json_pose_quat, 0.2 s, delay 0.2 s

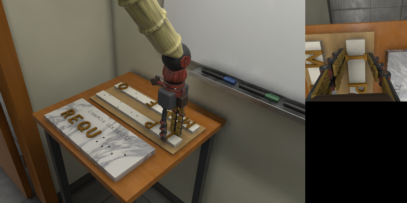R 656 -310 44, 0 0 -100, -96 27 0, 49. Camera 16 -576 633, 73 38 -56, 48 -88 2
{"arm": {"position": [0.656, -0.310, 0.044], "rotation": [0.001, -0.604, 0.797, 0.001], "gripper": 0.049}}

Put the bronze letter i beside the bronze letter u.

{"arm": {"position": [0.655, -0.307, 0.062], "gripper": 0.036}}
